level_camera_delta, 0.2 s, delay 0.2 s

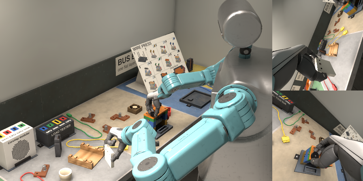R 92 873 1538, 0 100 1, -53 -1 85, 22, tips 15 28 124, 24 65 125, 6 66 125. L -88 811 1134, -44 90 5, 44 26 -86, 37, tips 15 -11 125, 15 -82 125, 6 -45 63. Base. Camera 1002, 1 44 90, 100 -1 0

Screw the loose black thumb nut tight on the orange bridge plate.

R500497500500470500505t499497500i500503500m500503500 L500500500500500500485t501482498i501518498m500500500
